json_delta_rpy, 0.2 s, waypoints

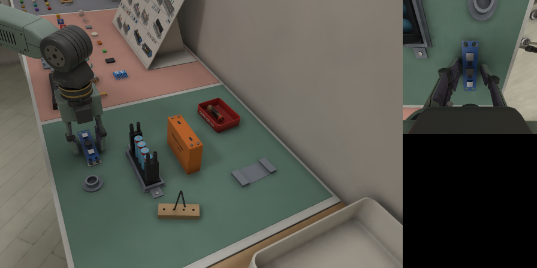R 550 115 23, 0 0 -100, -100 -1 0, 46. Base. Camera 499 -463 551, 40 63 -66, 88 -47 9

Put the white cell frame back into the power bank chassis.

{"arm": {"position": {"x": -0.2, "y": -0.1, "z": -2.8}, "rotation": {"roll": 0.4, "pitch": 0.4, "yaw": 0.0}, "grip": 0.18}, "base": {"forward": -0.2, "left": 0.0, "turn_left": 0.0}}
